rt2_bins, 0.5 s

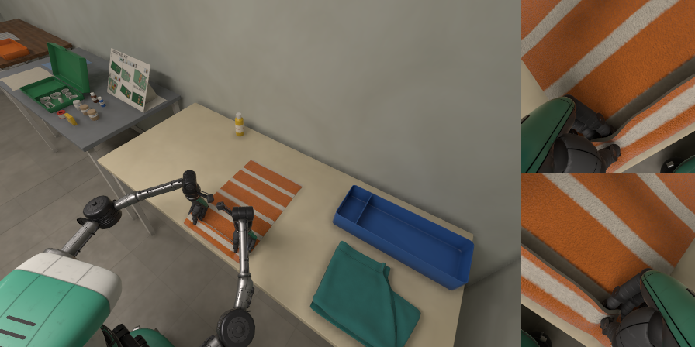R 611 -101 826, -64 -3 -77, 77 3 -64, 0, tips 15 51 120, 22 58 126, 3 56 125, -13 51 122, -28 53 109. L 606 121 826, -64 -2 -77, -77 -2 64, 0, tips 19 -47 122, 23 -59 127, 4 -53 124, -13 -51 122, -28 -53 109. Base. Camera 304 -437 1761, 55 39 -74, 59 -80 1

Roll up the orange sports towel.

0 125 128 131 127 124 128 203 127 108 133 128 141 131 128 138 130 129 136 128 128 136 128 126 128 131 129 125 128 206 126 149 133 129 115 130 128 118 130 128 121 128 128 120 128 128 128 128
